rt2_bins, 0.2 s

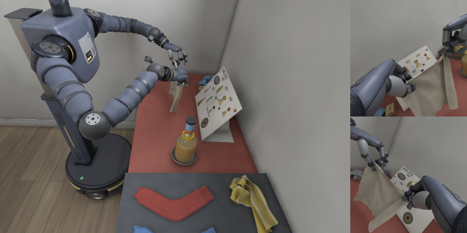R 569 -57 1068, 21 40 -89, 77 50 40, 0, tips 15 59 119, 24 47 124, 4 32 116, -10 43 56, -22 42 51. L 562 120 1068, 30 -38 -87, -88 24 -41, 0, tips 18 -35 126, 20 -47 120, 5 -35 93, -12 -81 122, -27 -83 109. Base. Camera 508 -848 1572, 5 72 -69, 100 0 8

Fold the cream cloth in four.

0 128 128 128 123 127 145 255 128 128 128 128 128 128 128 128 128 128 128 128 128 128 128 128 128 128 128 128 128 255 128 128 128 128 128 128 128 128 128 128 128 128 128 128 128 128 128 128
